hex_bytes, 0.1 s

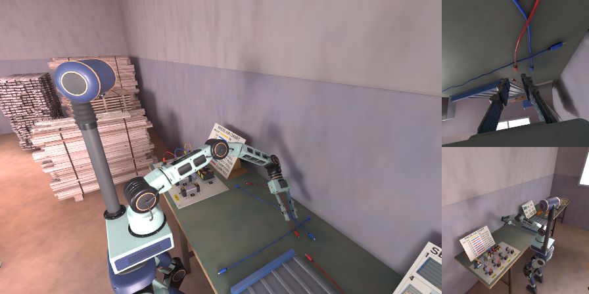R 330 741 761, 24 65 -72, 95 1 32, 32. Base. Camera 818, -1 43 90, 100 2 0

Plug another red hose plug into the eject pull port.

80080B80C8027F87FCC40800800800
